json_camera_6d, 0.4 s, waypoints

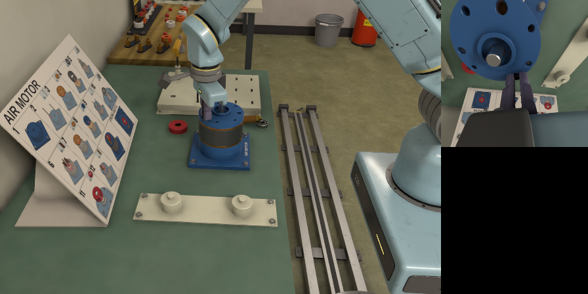R -35 -82 909, -2 82 58, 38 54 -75, 8. Base. Camera 574, 2 -81 -58
{"arm": {"position": [-0.035, -0.082, 0.909], "rotation": [0.924, -0.201, 0.324, 0.381, 0.539, -0.751], "gripper": 0.008}, "base": [0.000, 0.000, 0.000]}

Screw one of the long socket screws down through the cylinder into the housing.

{"arm": {"position": [-0.032, -0.081, 0.911], "rotation": [0.859, 0.309, -0.409, -0.512, 0.481, -0.712], "gripper": 0.000}, "base": [0.000, 0.000, 0.000]}
